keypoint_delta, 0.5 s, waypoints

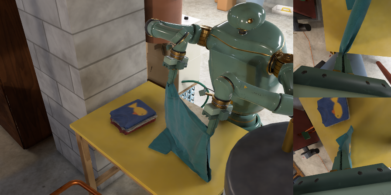R 87 772 1227, -22 97 -12, 78 25 57, 3. L 228 830 937, -21 97 -13, 83 25 50, 4. Base. Camera 1098, -2 58 82, 100 3 0

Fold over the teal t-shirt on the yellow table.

R525528520507503505501500500 L519519516500500500508503504
